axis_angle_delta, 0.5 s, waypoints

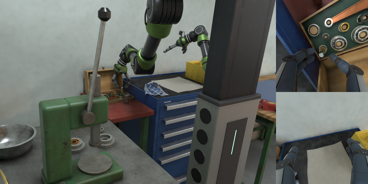R 627 -300 1192, 76 -9 -64, -12 -99 0, 126, tips 0 -75 146, 12 74 147, -12 74 147. L 675 79 967, -4 -11 -99, 49 86 -11, 38, tips 0 28 145, 12 -27 147, -12 -27 147. Base. Camera -764 840 1489, 80 -50 -33, -51 -86 6

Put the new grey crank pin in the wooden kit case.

right position: 0.0 0.0 0.0; rotation: -0.68 -0.74 -0.02 0.1; index: 0.0 0.0 0.0; middle: 0.0 0.0 0.0
left position: -6.1 1.9 2.7; rotation: 0.33 -0.05 0.94 5.3; gripper: 4.1; thumb: 0.0 0.1 0.0; index: 0.0 -0.1 0.0; middle: 0.0 -0.2 0.0
base: 0.0 0.0 0.0
